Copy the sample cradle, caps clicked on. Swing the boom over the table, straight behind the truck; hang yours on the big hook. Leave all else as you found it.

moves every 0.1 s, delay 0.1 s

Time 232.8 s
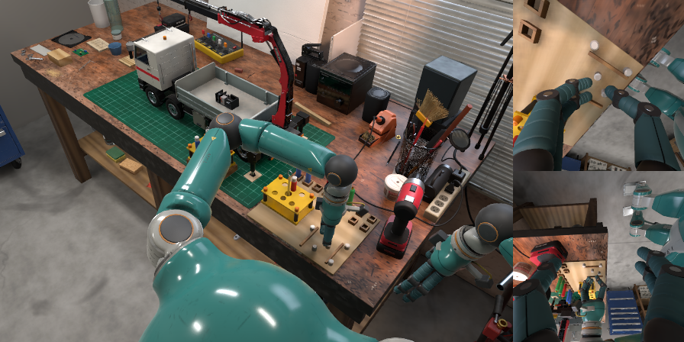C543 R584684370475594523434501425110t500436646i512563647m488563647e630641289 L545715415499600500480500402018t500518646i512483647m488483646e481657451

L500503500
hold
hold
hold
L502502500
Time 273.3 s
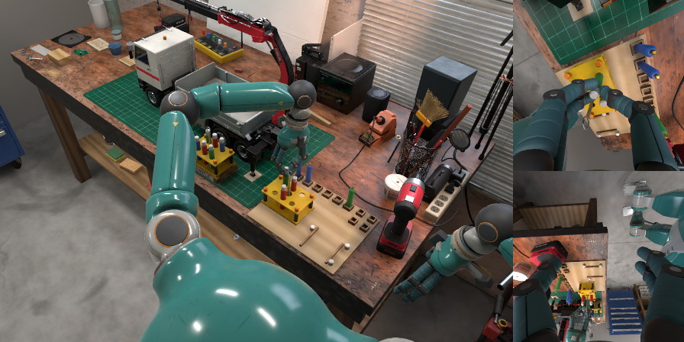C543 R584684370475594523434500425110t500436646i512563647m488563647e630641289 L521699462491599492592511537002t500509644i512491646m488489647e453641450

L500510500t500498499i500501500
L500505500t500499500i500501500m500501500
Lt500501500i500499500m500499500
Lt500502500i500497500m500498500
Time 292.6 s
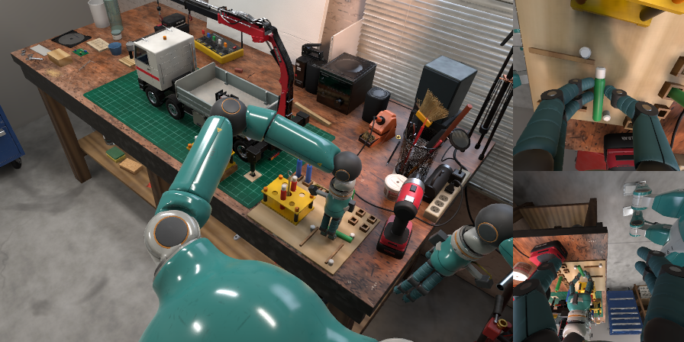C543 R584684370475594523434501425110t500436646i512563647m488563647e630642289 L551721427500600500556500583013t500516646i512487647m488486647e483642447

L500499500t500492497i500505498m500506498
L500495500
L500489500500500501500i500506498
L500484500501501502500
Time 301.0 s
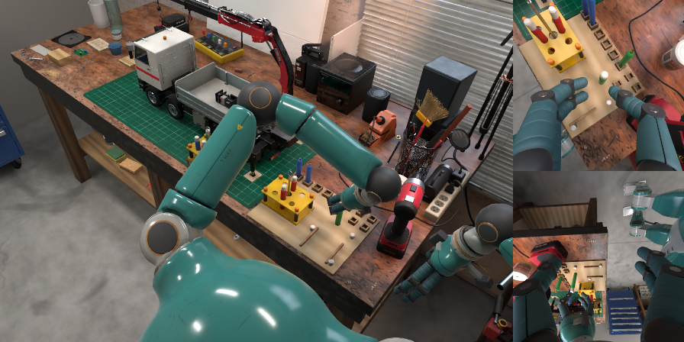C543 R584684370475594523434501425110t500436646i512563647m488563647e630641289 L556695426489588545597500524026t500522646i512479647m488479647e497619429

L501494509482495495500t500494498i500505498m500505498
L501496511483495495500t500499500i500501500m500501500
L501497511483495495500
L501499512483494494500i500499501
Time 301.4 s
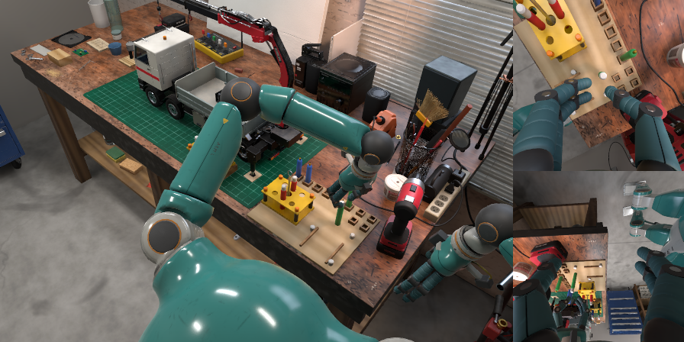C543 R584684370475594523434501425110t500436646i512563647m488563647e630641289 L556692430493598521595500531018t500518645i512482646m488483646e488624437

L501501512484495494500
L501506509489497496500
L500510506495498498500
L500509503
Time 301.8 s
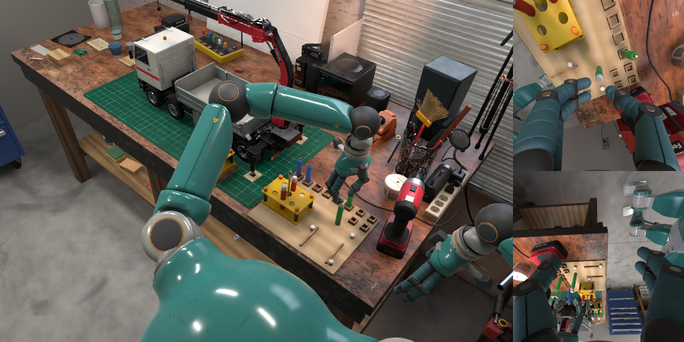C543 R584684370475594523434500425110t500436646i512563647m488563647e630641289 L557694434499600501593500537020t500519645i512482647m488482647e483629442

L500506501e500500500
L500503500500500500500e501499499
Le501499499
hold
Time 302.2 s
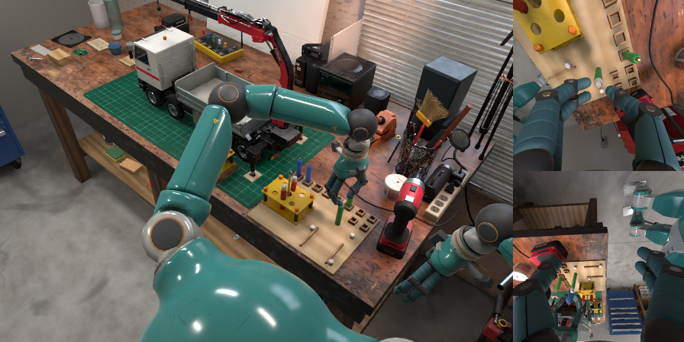C543 R584684370475594523434500425110t500436646i512563647m488563647e630641289 L557696434500600500593500538020t500519645i512482647m488482647e483629442

hold
L501507502
L502515503
L501520502
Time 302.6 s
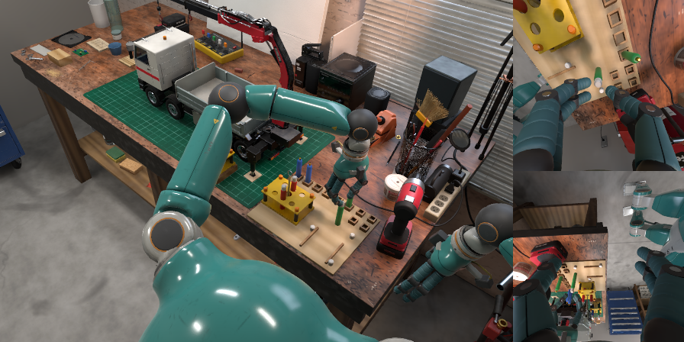C543 R584684370475594523434501425110t500436646i512563647m488563647e630641289 L557698435500600500593500538020t500519645i512482647m488482647e484630442

L500520500
L500516500
L500511500
hold
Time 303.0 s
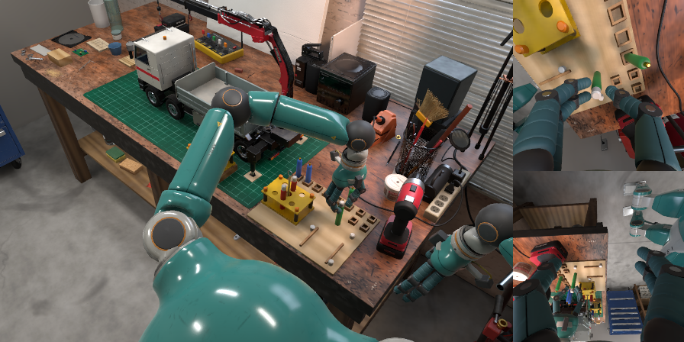C543 R584684370475594523434500425110t500436646i512563647m488563647e630641289 L557705435500600500593500538020t500519645i512482647m488482647e485634443

hold
hold
L500500500t500495500i500505500m500506500
hold
Lt500495500i500506500m500506500
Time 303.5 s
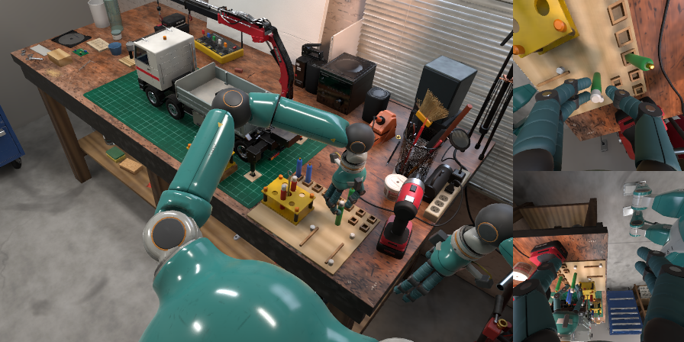C543 R584684370475594523434500425110t500436646i512563647m488563647e630641289 L557706435500600501593500538016t500517645i512483647m488484647e485634443

Lt500495500i500506500m500506500
Lt500495500i500506500m500506500
Lt500499500i500501500m500506500
Lt500498499i500503499m500502499
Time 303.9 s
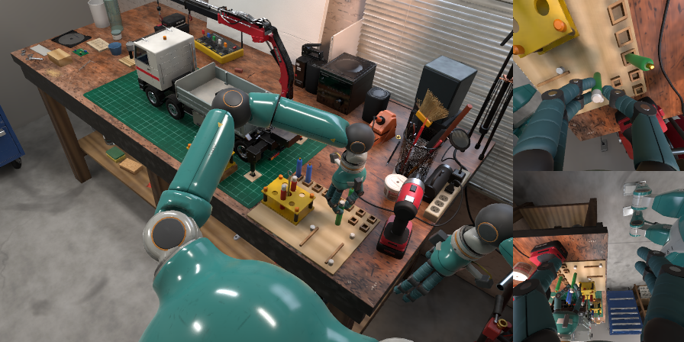C543 R584684370475594523434500425110t500436646i512563647m488563647e630641289 L557706435500600501593500538007t500513646i512488648m488490648e485634443

Lt500495498i500505498m500503498
L500495500i500504498m500502498
L500487500t500496498
L500475500
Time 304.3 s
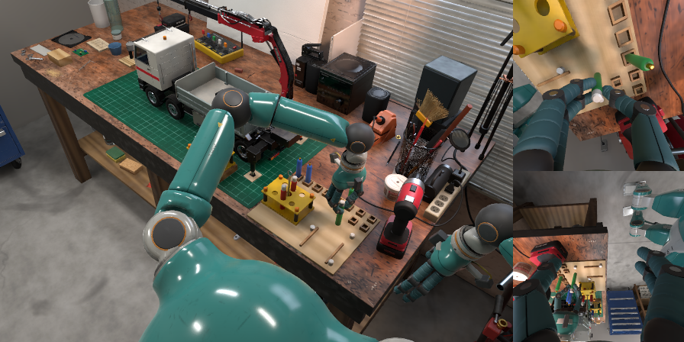C543 R584684370475594523434500425110t500436646i512563647m488563647e630641289 L557705435500600500593500538006t500513646i512489647m488490647e484633443

L500465500i500503499
L499456501
L497451504e495479491
L492451511e491480492
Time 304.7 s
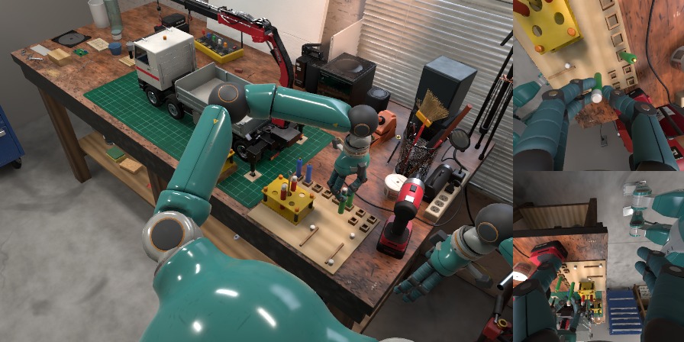C543 R584684370475594523434500425110t500436646i512563647m488563647e630641289 L557689436500600500593500538006t500513645i512488647m488490647e482626440

L486455519e487485496
L479468528e481492501
L473484535
L465496537t500496499
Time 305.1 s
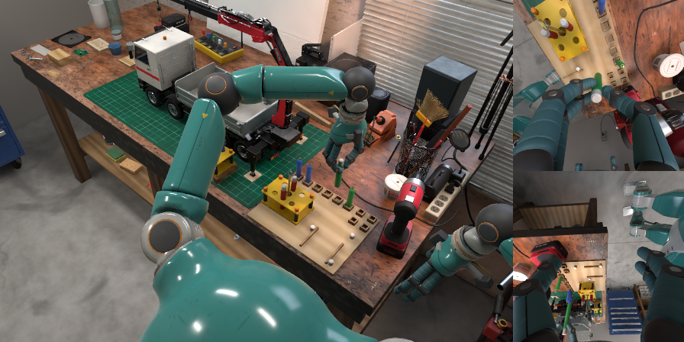C543 R584684370475594523434500425110t500436646i512563647m488563647e630641289 L550672445500600500593500538006t500513645i512488647m488490647e474622440

L459499534i500504499
L456503527
L454509520i500504498
L461518514e462508504
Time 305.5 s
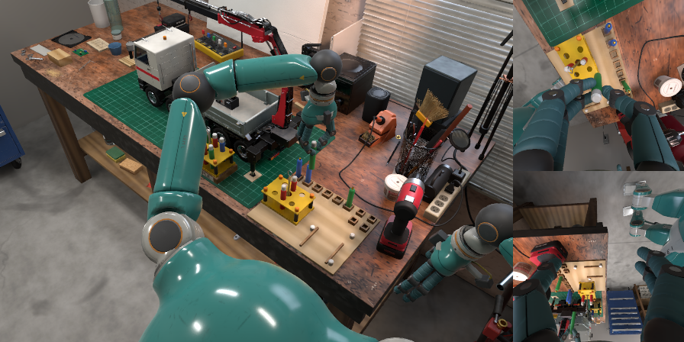C543 R584684370475594523434500425110t500436646i512563647m488563647e630641289 L532673458500600501593500538006t500513646i512488647m488490647e457625444

L473529509499500500500e472511504
L485534505e484511504
L493532503
L497523501
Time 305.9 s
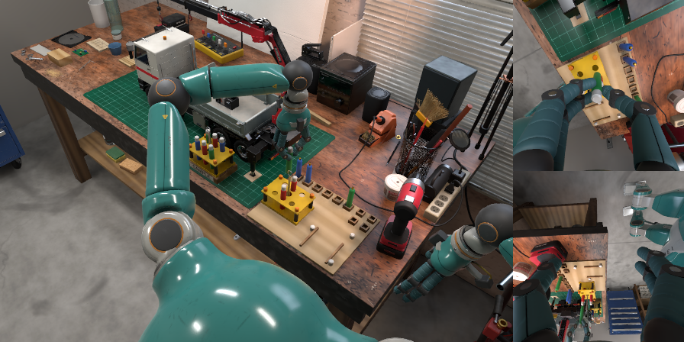C543 R584684370475594523434500425110t500436646i512563647m488563647e630641289 L521685462500600500593500538006t500513646i512489647m488490647e448629446

L499516500
L500509500
L500505500
L500503500
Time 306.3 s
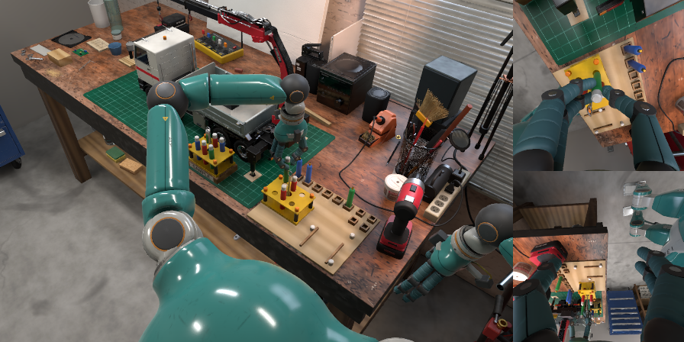C543 R584684370475594523434500425110t500436646i512563647m488563647e630641289 L521691462500600500593500538006t500513646i512489647m488490647e448631446

L500502500
hold
L500501500
hold
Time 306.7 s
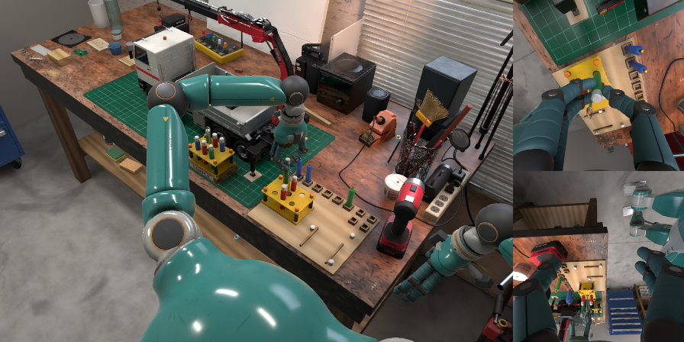C543 R584684370475594523434500425110t500436646i512563647m488563647e630641289 L521692462500600500593500538006t500513646i512489647m488490647e448632447

hold
hold
hold
L498501499500500498500
L498503499
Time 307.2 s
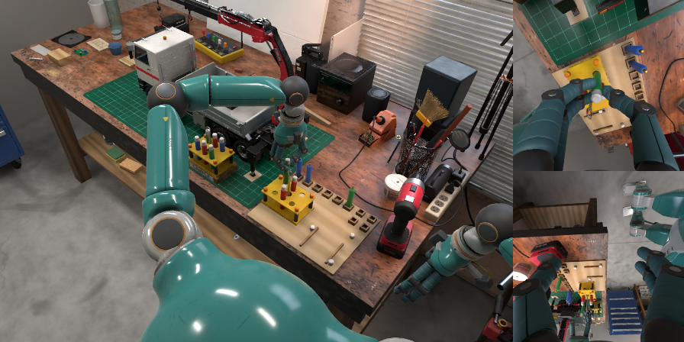C543 R584684370475594523434500425110t500436646i512563647m488563647e630641289 L521692462501600500593499538006t500513646i512489647m488490647e447632446

L498504499
L500505500
L500506500500500499500
hold
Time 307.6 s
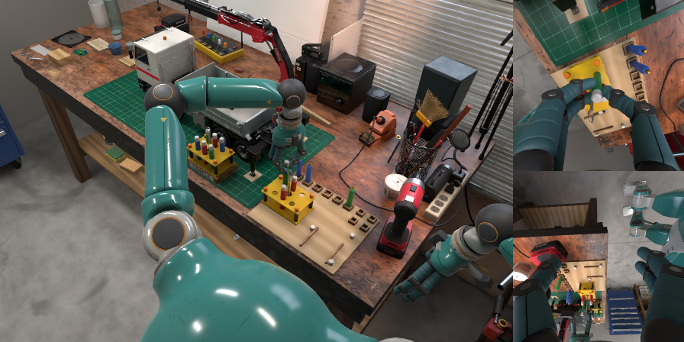C543 R584684370475594523434500425110t500436646i512563647m488563647e630641289 L520695462502600500593498538006t500513646i512489647m488490647e446633447

L500502500
hold
hold
Lt500495498
L500503500
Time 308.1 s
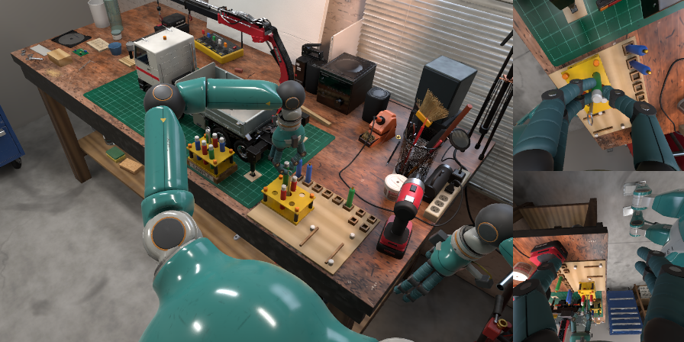C543 R584684370475594523434500425110t500436646i512563647m488563647e630641289 L520695462503600500593498538006t500513646i512489647m488490647e446633447

L500508500
L500514500
L500517500
L500516500
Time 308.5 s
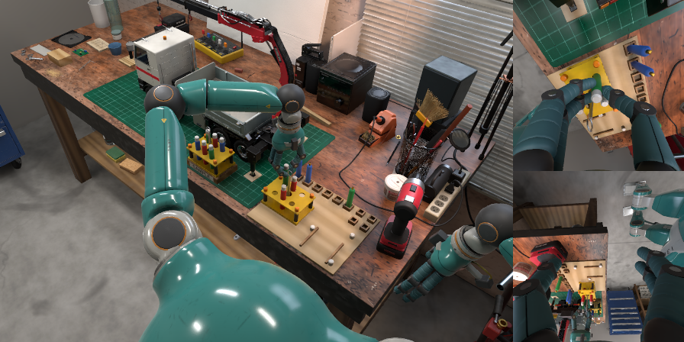C543 R584684370475594523434500425110t500436646i512563647m488563647e630641289 L520699462502600500593498538006t500512645i512488647m488490647e446635448

L500513500
L500508500t500498499i500502499m500501499
Lt500501500i500501500m500501500
Lt500502500i500499500m500498500
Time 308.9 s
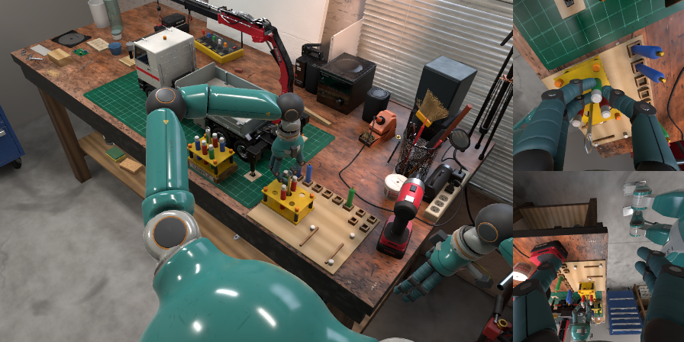C543 R584684370475594523434500425110t500436646i512563647m488563647e630641289 L520704462502600500593498538007t500513645i512488647m488490647e446636448

Lt500503500i500497500m500497500
Lt500503500i500496500m500496500
hold
Lm500496500
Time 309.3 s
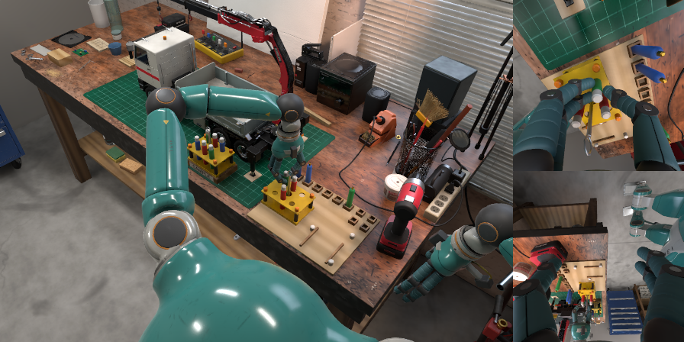C543 R584684370475594523434500425110t500436646i512563647m488563647e630641289 L520704462502600500593498538013t500516646i512485647m488487647e446636448

hold
Lm500498500
hold
hold
L500491500
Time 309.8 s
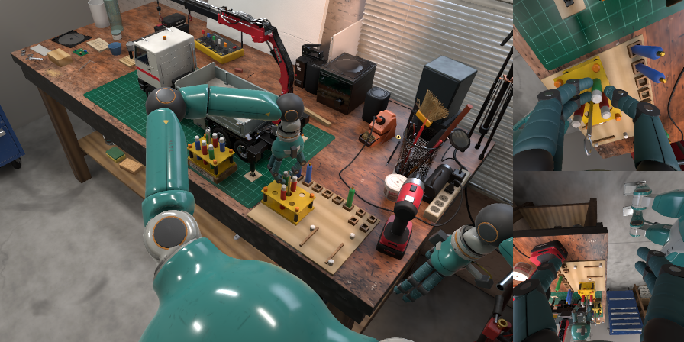C543 R584684370475594523434500425110t500436646i512563647m488563647e630641289 L520704462503600500593498538016t500517646i512484647m488484647e446636448

L500480500
L500467499e500487495
L502458498t500501500i500499500m500499500e503482493
L510456491500499501500
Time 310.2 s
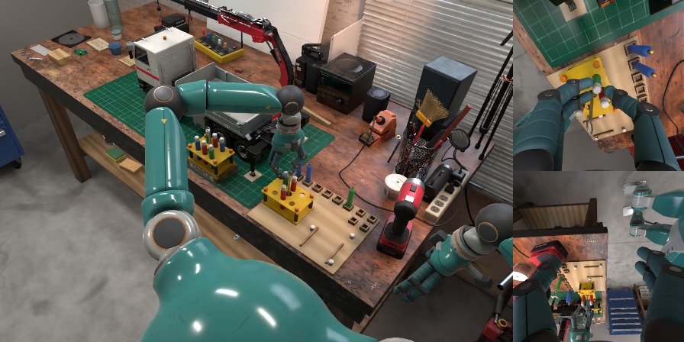C543 R584684370475594523434500425110t500436646i512563647m488563647e630641289 L520696462503600500593498538016t500517646i512484647m488484647e446633447

L520460482500498501500
L530473473500497501500
L537488467500497501500
L541497465500497501500
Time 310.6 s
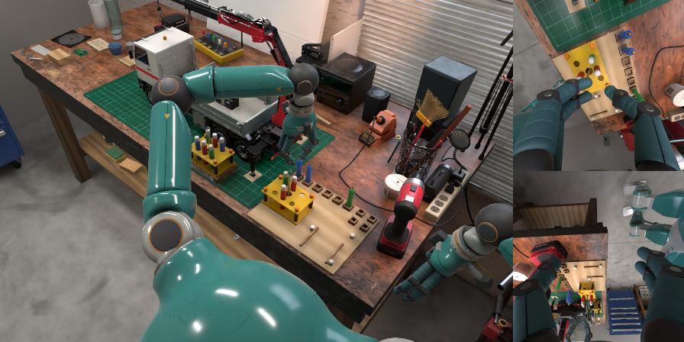C543 R584684370475594523434500425110t500436646i512563647m488563647e630641289 L530679453502600500591499541018t500518646i512483647m488483647e458625444

L541499464500496501500e541490492
L541500464500496500500e542490489
L541501464500497500500
L541503464500497500500
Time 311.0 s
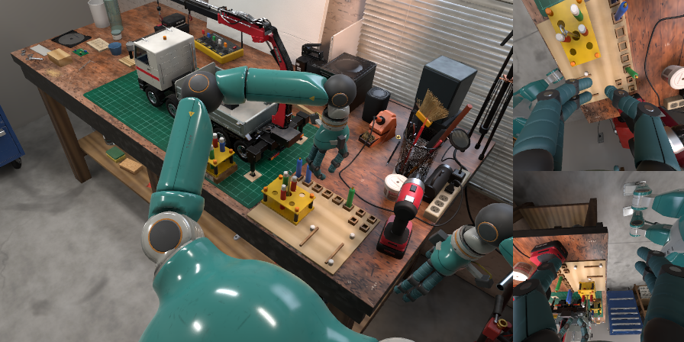C543 R584684370475594523434500425110t500436646i512563647m488563647e630641289 L548679437500600500589500545018t500518646i512483647m488483647e476622440

L539507465500497500500
L532522471500497500500
L524537479500497500500
L513547489e518516500
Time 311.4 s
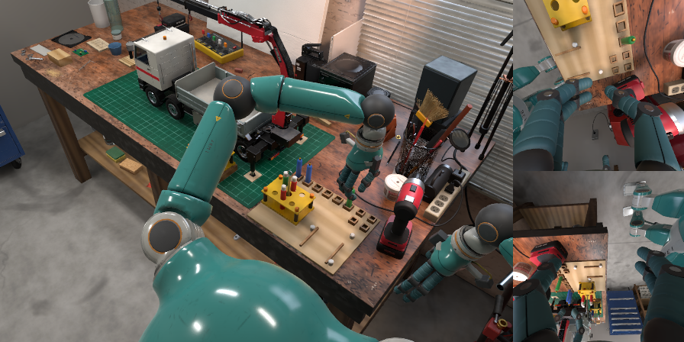C543 R584684370475594523434500425110t500436646i512563647m488563647e630641289 L564686424499600500587500549018t500518646i512483647m488483647e492625436

L505551497e509518505
L500547500
L499541501
L500532500
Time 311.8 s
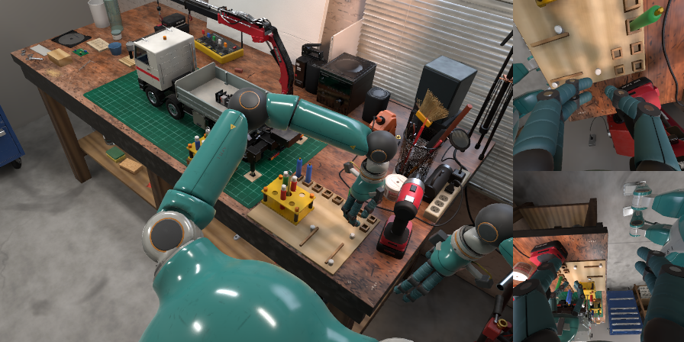C543 R584684370475594523434501425110t500436646i512563647m488563647e630641289 L566706422500600500586500550018t500518646i512483647m488483647e495632438

L500524500
L500515500
L500508500
L500503500
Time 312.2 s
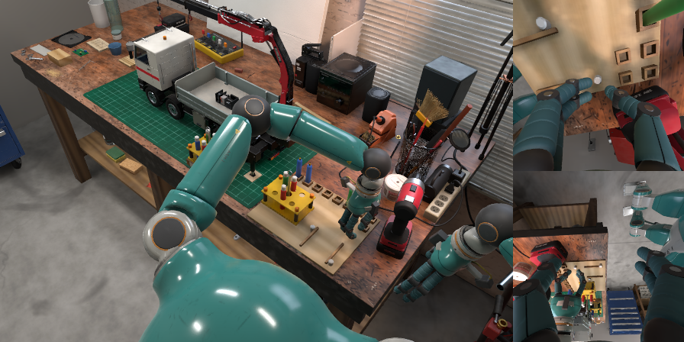C543 R584684370475594523434501425110t500436646i512563647m488563647e630641289 L566715422500600500586500550018t500518646i512483647m488483647e496636439

hold
hold
hold
L500501500
L500503500
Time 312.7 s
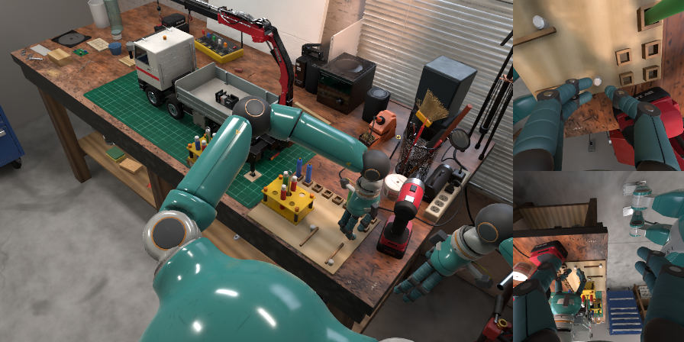C543 R584684370475594523434500425110t500436646i512563647m488563647e630641289 L566716422500600500587500550018t500518646i512483647m488483647e496636439

L500505499
L500505499
L500505500
L500505501
